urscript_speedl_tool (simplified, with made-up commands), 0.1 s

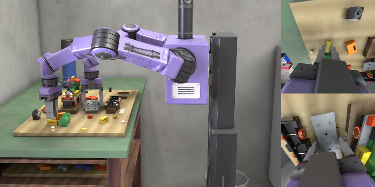R -231 484 1787, 0 100 0, -100 0 -4, 70. L -367 464 1549, 0 100 0, 34 0 94, 23. Base. Camera 526, 0 24 97, 100 2 0

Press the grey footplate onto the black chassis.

right: speedl(in_tool([0.000, 0.000, 0.000, 0.00, 0.00, 0.00]), a=5)
right: rq_move(66)
left: speedl(in_tool([0.000, 0.000, 0.000, 0.00, 0.00, 0.00]), a=5)
left: rq_move(192)
set_base([0.000, 0.000, 0.00])
